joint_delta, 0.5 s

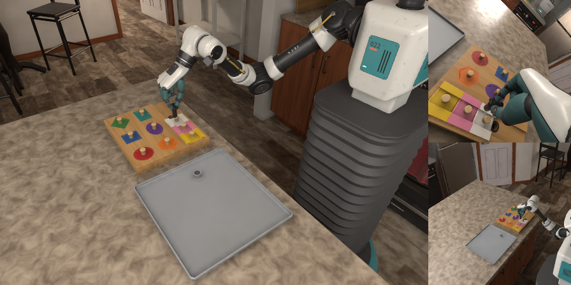R joints 33 32 104 29 -95 10, 539 -396 115, 2 -2 -100, 100 -7 2, 0, tips 15 35 124, 17 56 125, 7 45 63, -10 43 55, -22 42 51. Torso joints 376. Base. Camera 936 372 662, -45 -62 -64, -80 60 -1

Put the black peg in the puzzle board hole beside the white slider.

R415629475611623516500t502511497i501490497m500500500r500500500l501500500
